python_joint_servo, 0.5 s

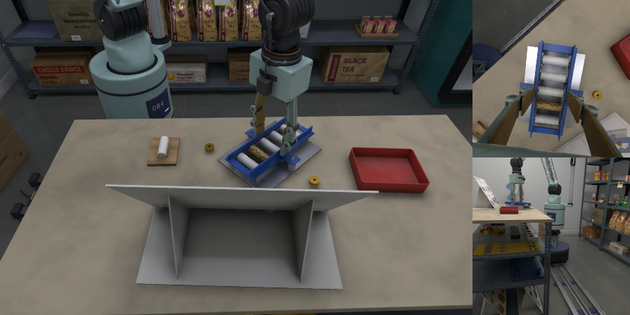R joints 12 31 108 0 41 -89, 727 -144 918, 0 0 -100, 98 -22 0, 83. Torso joints 18. Base. Camera 997 -743 1495, -38 59 -71, 84 55 1
arm.servo_j([0.203, 0.536, 1.893, 0.001, 0.712, -1.554])
arm.gripper.move(0.083)
torso.move(0.018)
base.move(0.000, 0.000, 0.000)

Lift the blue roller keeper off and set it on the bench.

arm.servo_j([0.202, 0.515, 1.886, -0.002, 0.736, -1.551])
arm.gripper.move(0.076)
